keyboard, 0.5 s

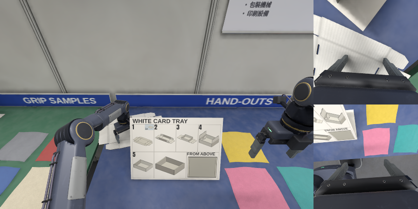R 359 398 270, 0 100 0, 100 0 0, 110. L -178 695 589, 4 100 -5, -83 0 -56, 108. Base. Camera 1510, 0 61 80, 100 0 0

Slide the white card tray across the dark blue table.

L> a2 s5 k2 q8 l1
